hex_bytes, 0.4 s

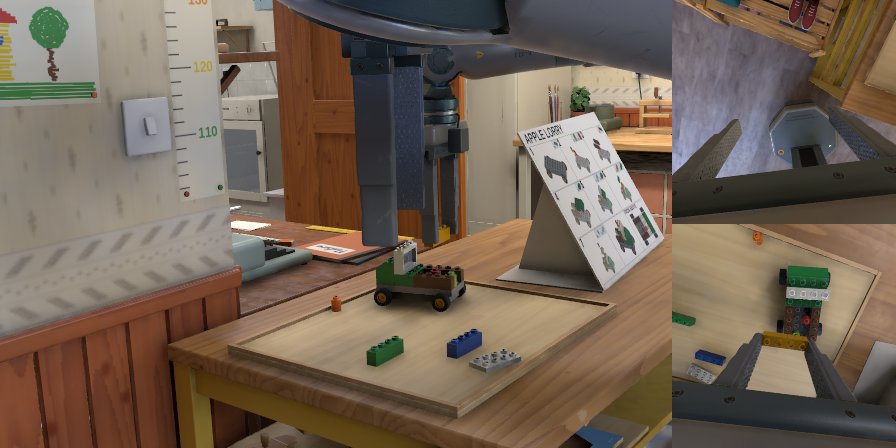R 149 276 1262, 1 100 -1, 51 1 86, 63. L 41 122 638, 0 100 0, 24 0 97, 128. Base. Camera 1212, -1 20 98, 100 5 0

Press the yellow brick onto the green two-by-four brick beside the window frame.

9AC8F084E8028037559CE800800800800800800000800800800
